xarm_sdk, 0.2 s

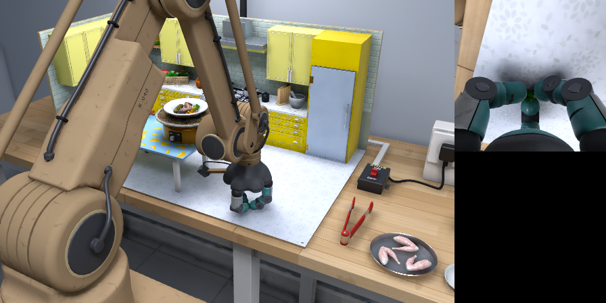R 535 9 10, 0 0 -100, 100 -3 0, 11, tips 0 -16 110, 14 8 112, -14 8 112. Camera -233 -393 615, 76 45 -47, 50 -87 -2
arm.set_servo_cartesian([535.5, 9.0, 9.9, 180.0, 0.0, 88.0])
arm.set_gripper_position(73)
arm.move_thumb(0.0, -16.0, 110.2)
arm.move_index(14.4, 8.3, 112.0)
arm.move_middle(-13.6, 7.8, 112.0)

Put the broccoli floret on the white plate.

arm.set_servo_cartesian([535.4, 9.0, 8.6, 180.0, 0.0, 88.0])
arm.set_gripper_position(0)
arm.move_thumb(0.0, -14.6, 108.2)
arm.move_index(12.5, 7.4, 110.0)
arm.move_middle(-12.8, 7.3, 110.9)
